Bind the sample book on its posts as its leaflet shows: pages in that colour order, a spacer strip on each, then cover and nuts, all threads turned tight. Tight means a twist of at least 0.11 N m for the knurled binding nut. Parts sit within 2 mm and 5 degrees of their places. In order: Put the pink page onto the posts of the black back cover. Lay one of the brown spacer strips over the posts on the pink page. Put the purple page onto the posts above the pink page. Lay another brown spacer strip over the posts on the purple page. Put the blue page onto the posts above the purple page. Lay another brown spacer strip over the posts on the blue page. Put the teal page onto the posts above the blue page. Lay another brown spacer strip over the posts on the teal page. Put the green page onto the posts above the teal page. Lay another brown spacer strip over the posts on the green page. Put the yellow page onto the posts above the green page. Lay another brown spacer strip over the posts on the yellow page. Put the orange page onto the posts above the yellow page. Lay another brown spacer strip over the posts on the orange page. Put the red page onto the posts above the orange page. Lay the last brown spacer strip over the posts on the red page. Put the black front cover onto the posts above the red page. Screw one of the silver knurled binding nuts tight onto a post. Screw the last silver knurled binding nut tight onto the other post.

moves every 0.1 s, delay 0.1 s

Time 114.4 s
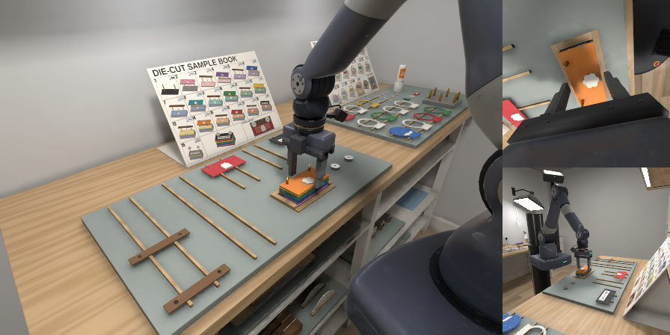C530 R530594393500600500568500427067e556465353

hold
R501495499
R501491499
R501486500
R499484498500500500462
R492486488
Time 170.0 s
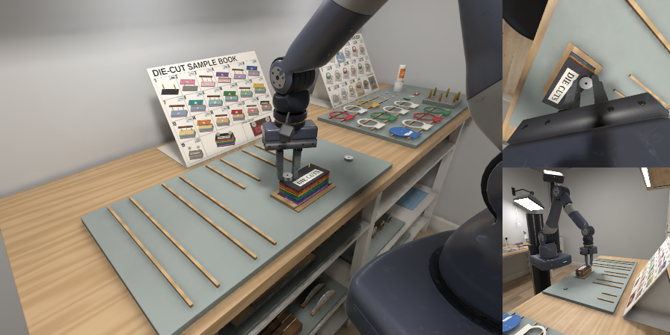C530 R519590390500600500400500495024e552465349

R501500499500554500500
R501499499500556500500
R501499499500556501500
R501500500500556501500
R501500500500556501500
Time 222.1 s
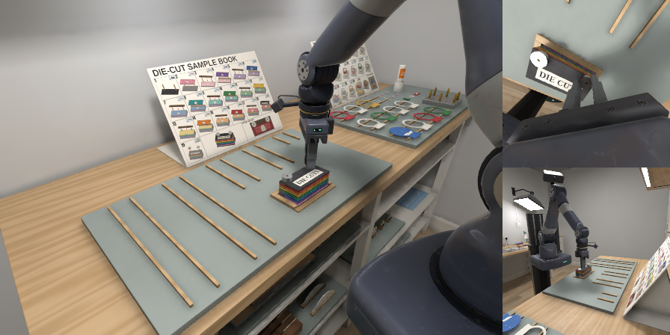C530 R535590404500600499501501600022e559466356

R501501500500552501500
R501501500500552501500
R501501500500551500500
R501501500500552500500
R501501500501552500500
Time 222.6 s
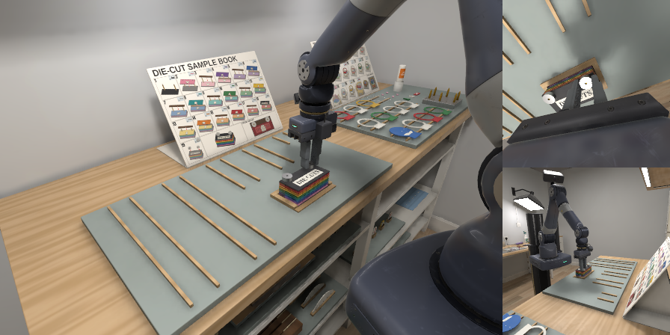C530 R535590404500600499588500547022e559466356

R501501500501552500500
R501501500500552500500
R501501501500552500500
R501501500501552500500
R502501500501552500500
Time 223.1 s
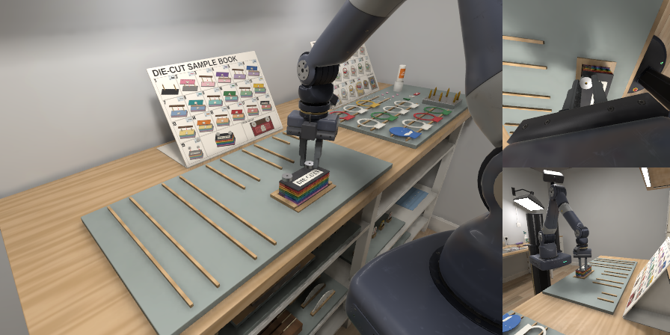C530 R535590404500600499588500452022e559466356

R502501500500552500500
R502501500500552500500
R501500500501554501490
R500500500501554501500
R500500500500553500500
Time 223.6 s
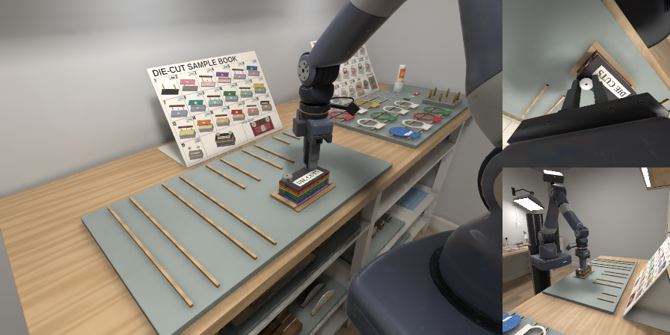C530 R535590404500600500510500400024e560466356

R500500500500542500500
R501500501500521500500
hold
hold
R501500500501501500511
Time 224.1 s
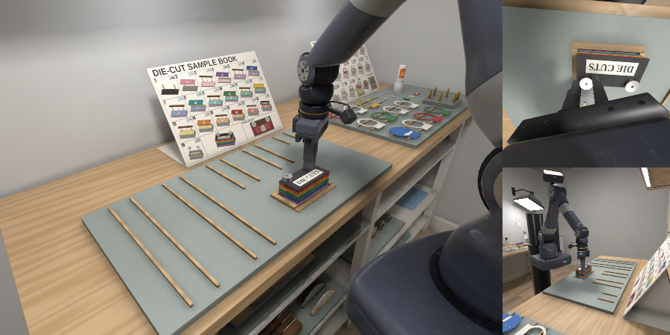C530 R535590404500600500455500411024e559466356

hold
hold
hold
R500498500
R500491500
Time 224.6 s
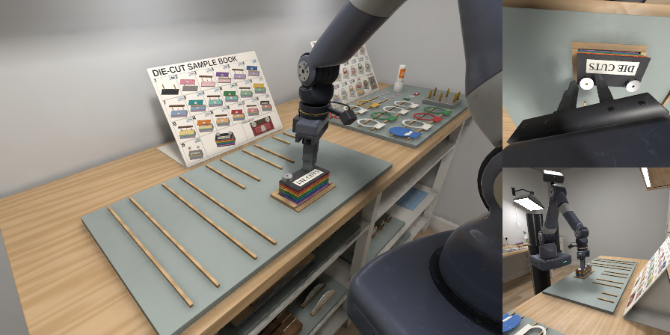C530 R535590404500600500454500411035e559466356

R501483499500500500540
R502473498500500500540
R503465496500500500540
R506460490500500500540
R509459484500500500532
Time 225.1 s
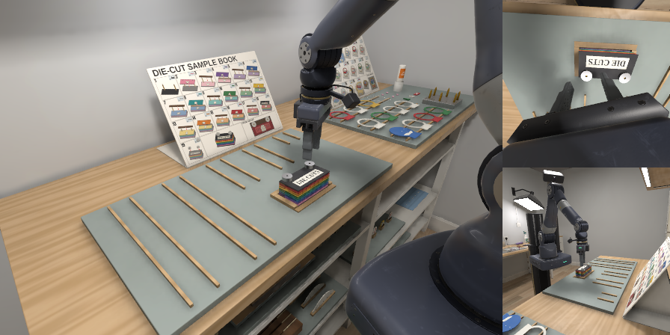C530 R535579404500600500454501411058e563462349

R512462478
R514466474
R514473474
R513479477
R510485483499500500500
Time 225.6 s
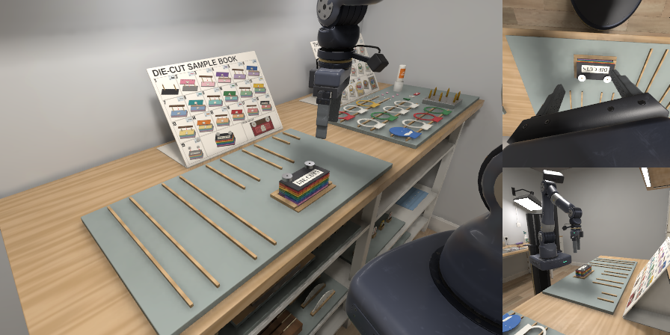C530 R540561393500600501454501411090e573453329

R507490488
hold
R501499498
hold
hold
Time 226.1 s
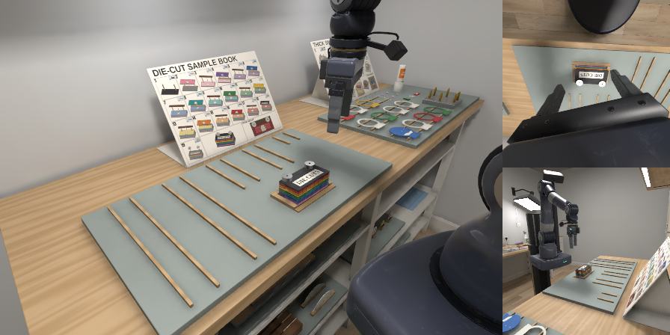C530 R544555386500600500454500411090e576452322

hold
hold
hold
hold
hold
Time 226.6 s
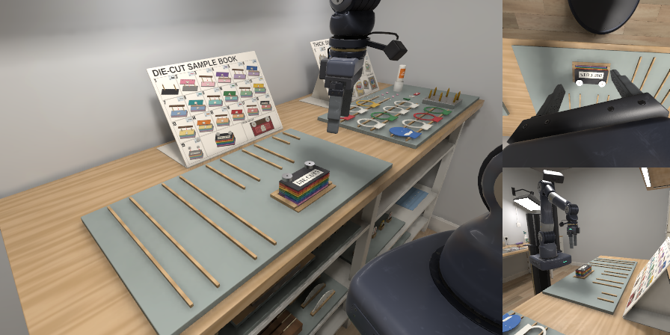C530 R544555386500600500454500411090e576452322

hold
hold
hold
hold
hold
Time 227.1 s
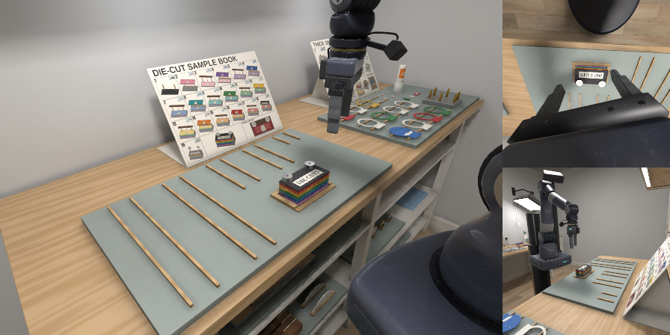C530 R544555386500600500454500411090e576452322

done
